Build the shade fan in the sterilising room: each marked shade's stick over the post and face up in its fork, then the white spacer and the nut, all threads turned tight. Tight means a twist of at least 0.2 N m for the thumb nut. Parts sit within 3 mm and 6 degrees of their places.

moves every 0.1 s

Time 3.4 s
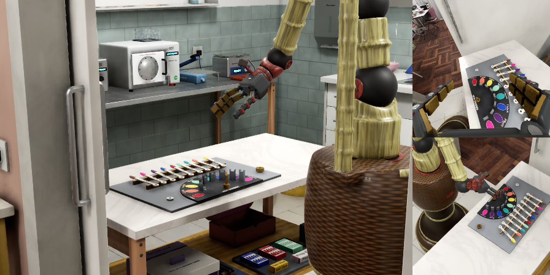C514 R513606736432561460458512590132e589477711

R501498500500500500460
R501497500500501500460
R501496500501502499460
R500490500502507497500
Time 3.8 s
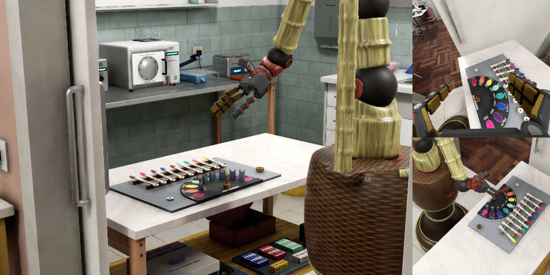C514 R513605736432562462460512591126e590477710

R499482500504513495460
R499473500505520492460
R498466501506526490460
R496463502505529490460
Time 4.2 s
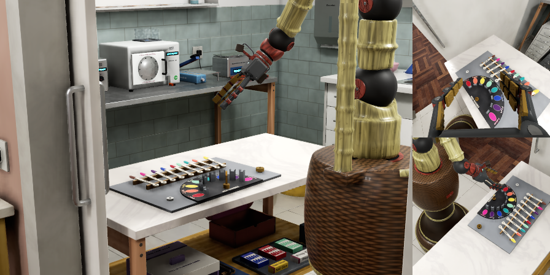C514 R512593736432573490493507599091e598467689

R496465502503530492460
R496471504502530496460
R496479504502530499460
R497487503503527502460
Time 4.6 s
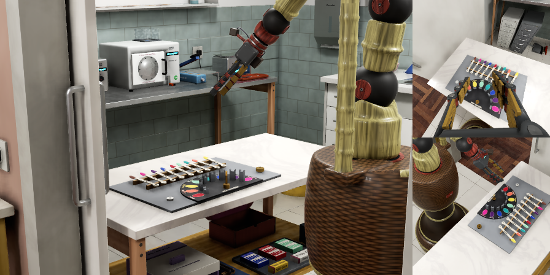C514 R509583738439576522537503593055e609462671

R497492502504523504462
R499497502504521504500
R501498501504520504500
R501499501505518505500
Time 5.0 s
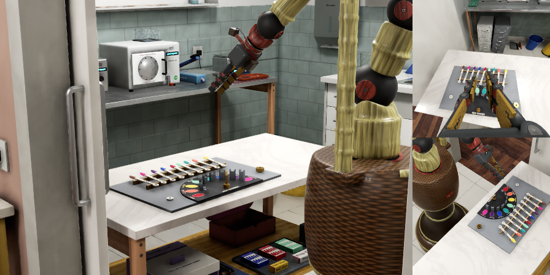C514 R508582739445570545564501577021e615466665

R500498500505513504500e508519497
R501498500503508502500
hold
R500500501
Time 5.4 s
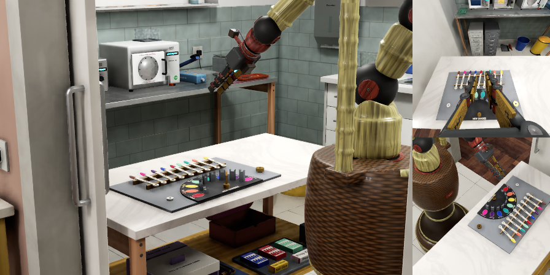C514 R508582739448567553571500570021e617471665

hold
hold
hold
hold
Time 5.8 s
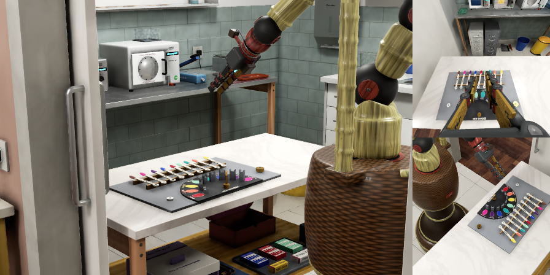C514 R508582739448567553571500570021e617471665

R502498500
R503497500
hold
hold
hold
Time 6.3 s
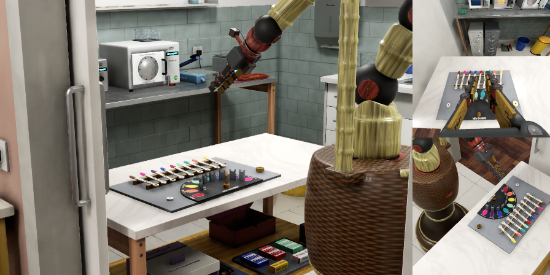C514 R508582739448567553571500570021e617471664

hold
R501500500
R502504500e499506501
R502509500e499512500
R502515499e499516501
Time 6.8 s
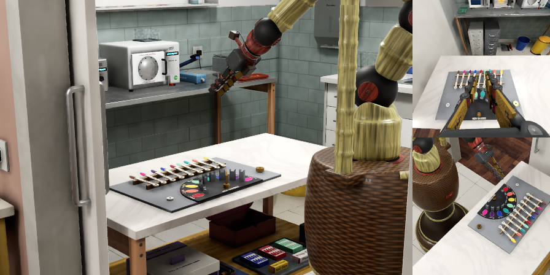C514 R508584739448567553571500570021e617474664

R501518499e498519501
R501523500e498523501
R502522500e499524501
R502521500e499523500
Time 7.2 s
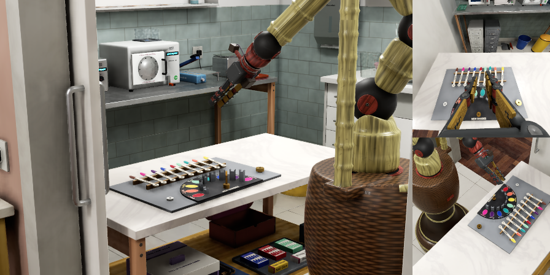C514 R508594739448567553571500570021e617483665

R502519500e499522500
R502520500e498521501
R501519500e498521501
R501520500e498522501
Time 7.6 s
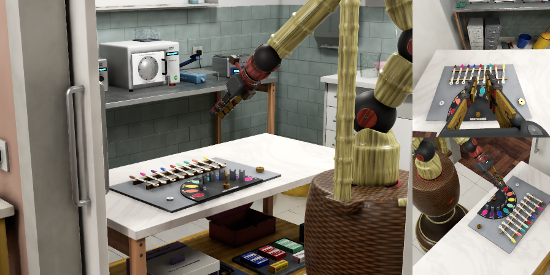C514 R508603739448567553571500570021e617492665

R502520499e499522501
R502519499e499521500
R501519500e499521501
R501520500e498522501
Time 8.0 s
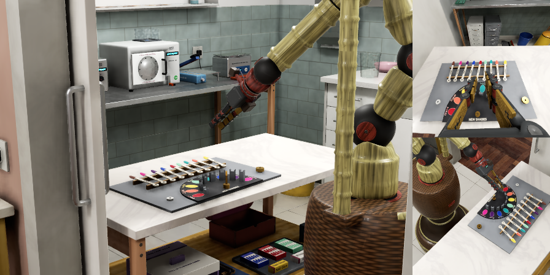C514 R508613739448567553571500570021e617502665

R502520500e499522501
R502519500e499521500
R502518500e499521501
R501518500e499520501
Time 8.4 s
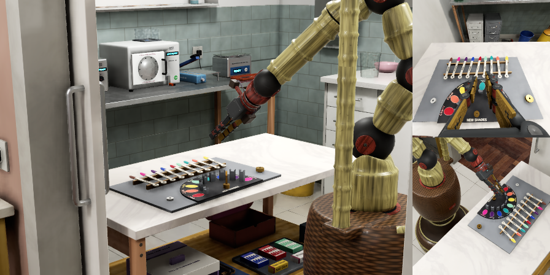C514 R508622739448567553571500570021e617511665

R501518500e498520501
R501518500e498520501
R501518500e499520501
R501518499e499520501
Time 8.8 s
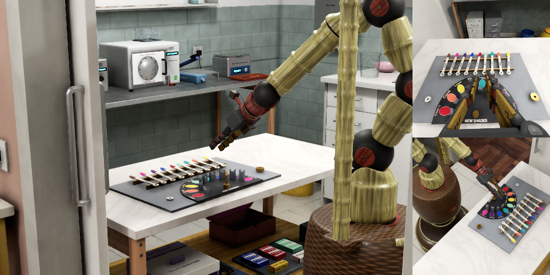C514 R508630739448567553571500570021e617519665

R502516499e499518500
R502512500e500515500
R501507500e500511500
R501502500
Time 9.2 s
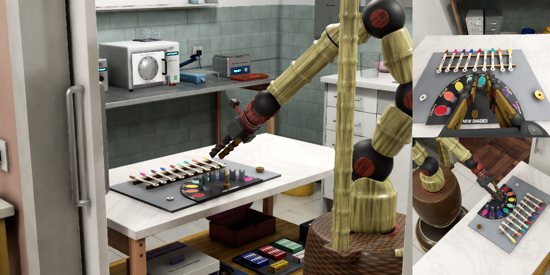C514 R508636739448567553571500570021e617526664

Re499501500
hold
hold
hold
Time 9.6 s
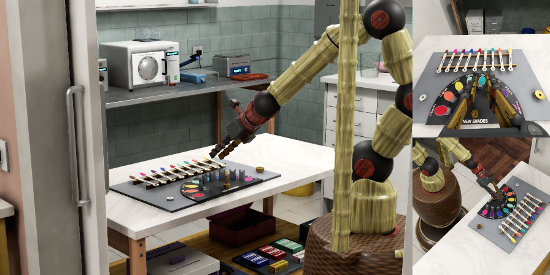C514 R508636739448567553571500570021e617526664

R500499501500501500500
R496499504
R488499510500502501500
R480499518501504501500
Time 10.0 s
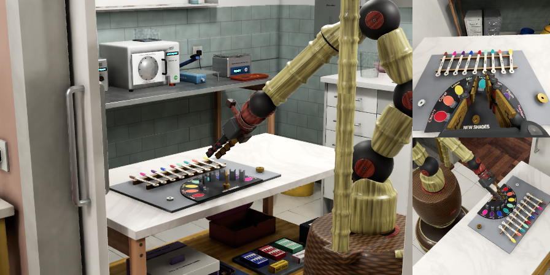C514 R504636742449567554573500568021e614526666

R471502525501506501500
R464506530501507501500
R461513533501508501500
R461518533501507501500
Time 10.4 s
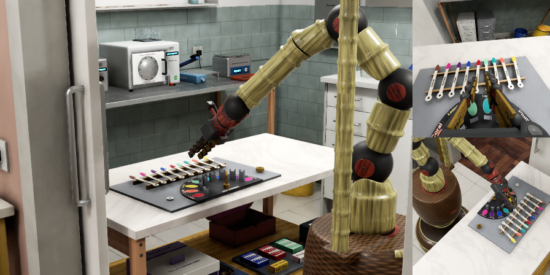C514 R488641755455566560580500560021e596529676

R468520527501506501500
R476517521502505501500
R486511512
R494505505501501501500
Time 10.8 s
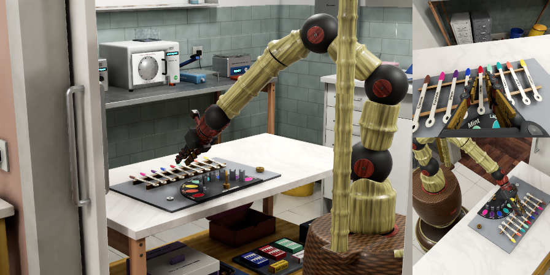C514 R479648763458565564583499556021e581536683

R499500501
hold
R501498500500500501500
hold
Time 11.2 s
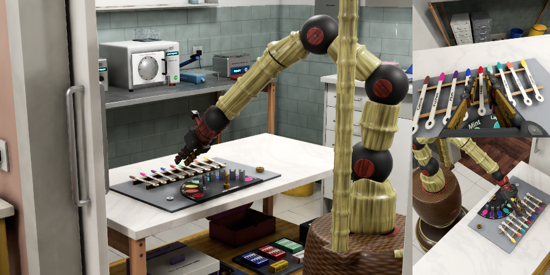C514 R478649763458565564583500555021e580537683

hold
R501504500
R500510500
R501513500
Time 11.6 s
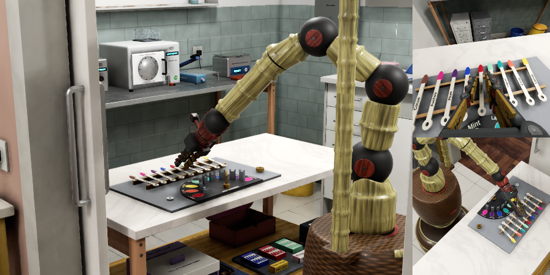C514 R478652763458565564583500555021e579539684

R501512500
R501508499
R501504499500500501485
hold
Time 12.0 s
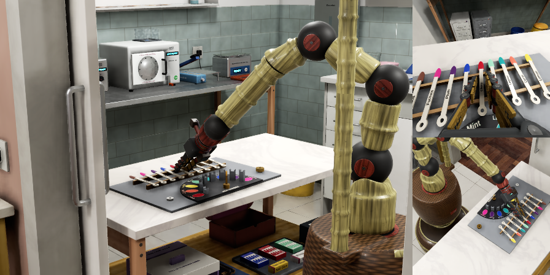C514 R478655763458564564583500555021e578542684

hold
hold
hold
hold
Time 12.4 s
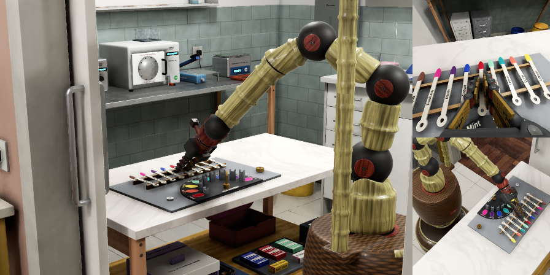C514 R478655763457564564583500555010e578542684

hold
hold
R502498500500500500496
R502495500
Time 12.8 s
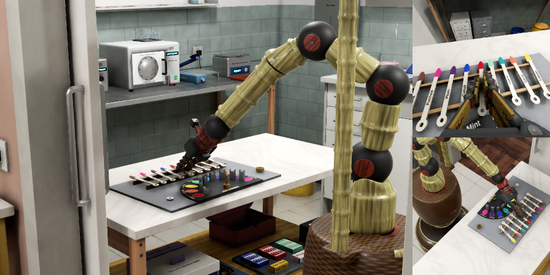C514 R478655763458564564583500555010e578542684

R502490499
R502478497500497500500
R504468493499493499500
R509464485498485498500
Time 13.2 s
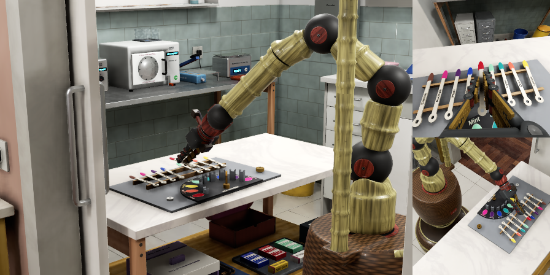C514 R479646761453565560579500561010e583537682

R513468478497477497500
R517479471497471497500
R518490467497467497500
R519497464498465497500
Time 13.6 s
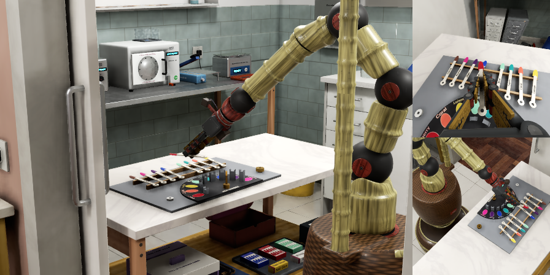C514 R486638748436569533546499589010e597528678

R520499463498464497500
R521500464499464499500
R521500464499464500500
R521500464499464501500
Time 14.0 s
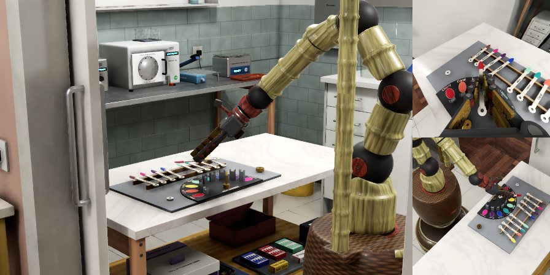C514 R494638733429570497496500600010e603527676

R521500464499464502500
R520500465498465504500
R519500468498467504500
R516503475498473503500
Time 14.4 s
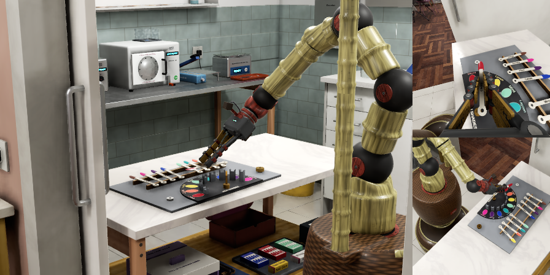C514 R501639719435566463450499586010e601529681

R512505482498481502500
R507505489498490502500
R504503496499496501500
hold
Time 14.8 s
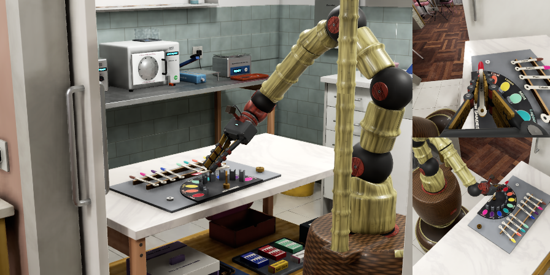C514 R504641715439564453439500579010e598530685

R502500500
hold
hold
R501501499
R501503499500499500500
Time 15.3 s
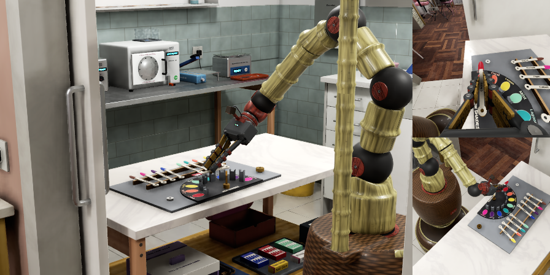C514 R504641715439564453439500579010e597531686

R501504499
R501504500
R501504500
R501504500
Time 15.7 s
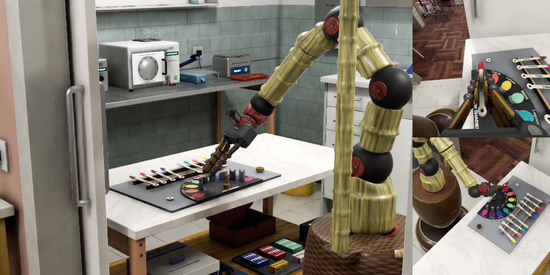C514 R504644715440564452438500578010e596531687

R501506500
R501509499
R501511499
R502512500
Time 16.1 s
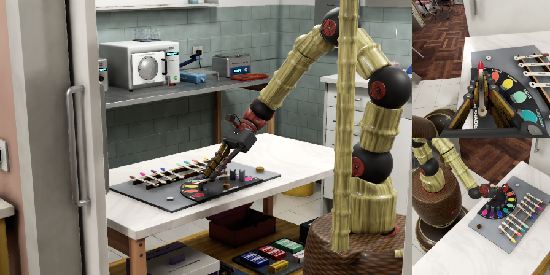C514 R503648715440564452438500578010e595533689

R502512500
R501512500
R501510500
R501507500
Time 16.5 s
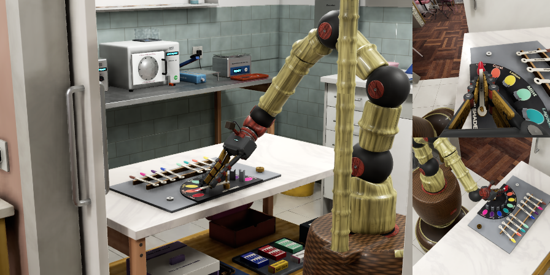C514 R503654715440564452438500578010e592535692

hold
R502500500
hold
hold
R501498500
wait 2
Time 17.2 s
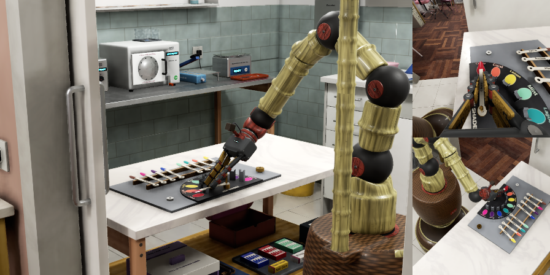C514 R503655715440564452438500579010e592535692

hold
R501498500500500500510
R501498500500500500506
hold
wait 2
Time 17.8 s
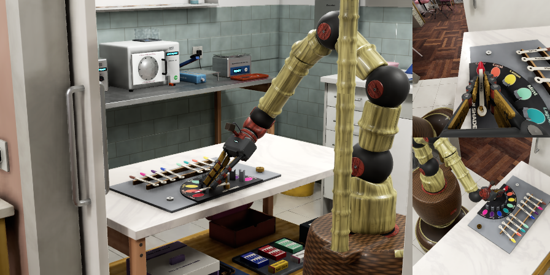C514 R503655715440564452438500579016e592535692

hold
hold
R502496499
R502492499500500500505
R501481503500503500500
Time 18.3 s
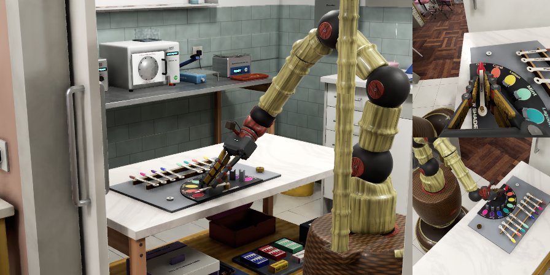C514 R504653715440564453438500579016e593535691

R500471509501506499500
R500470521501513498500
R499477534502522497500
R497487545502529496500
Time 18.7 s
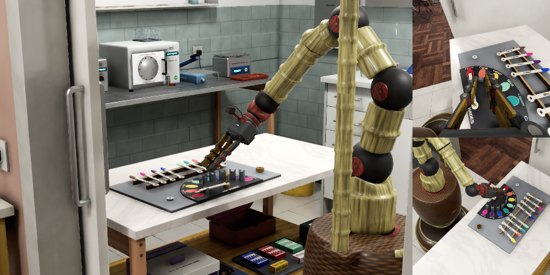C514 R503642726433568470460500592021e599530685

R497494551501534496500
R497498554501536497500
R498499555501537498500
R498499555501537499500
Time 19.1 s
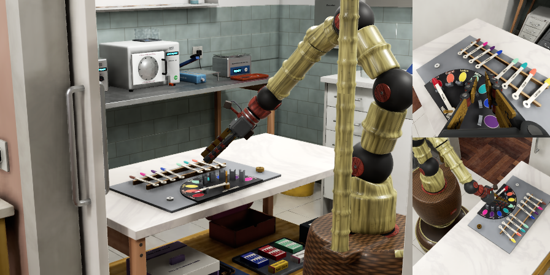C514 R501642749430571507511501599021e602528681

R498498555501537501500
R498499555502537503500
R499501554503536504500
R500507547503532503500
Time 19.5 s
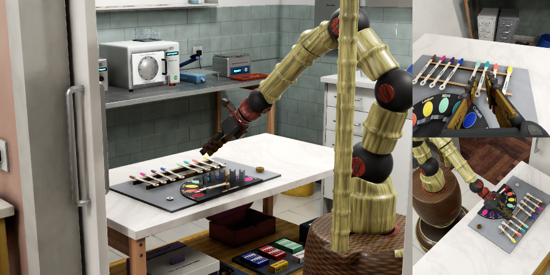C514 R499642773440567543559501581021e599531682

R500513539503528503500
R501514526503519502500
R502509512502510501500
R502503504501505501500
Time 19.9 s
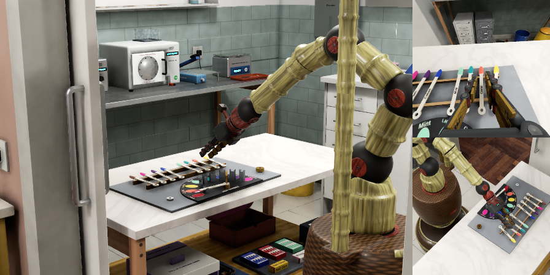C514 R499648782450565558576500565021e597544683

R501501501
R501500500501500500500
hold
hold
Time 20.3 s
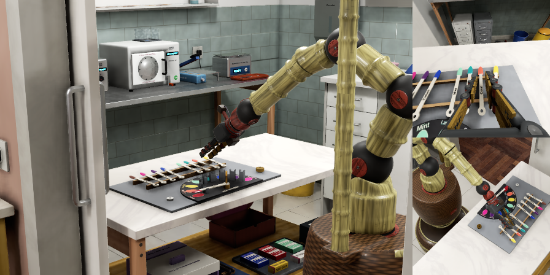C514 R499648782451564559576500565021e597546682

R501504500
R500511500
R500515500
R500514500
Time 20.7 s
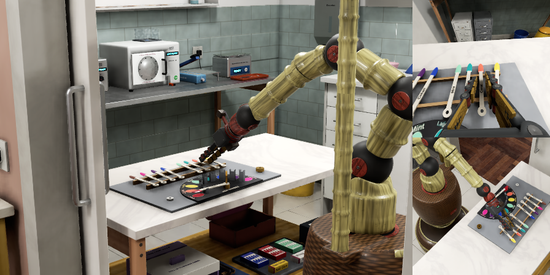C514 R499653782451564558576500565021e597550682

R501509500
R501504499500500500486
hold
R501499500
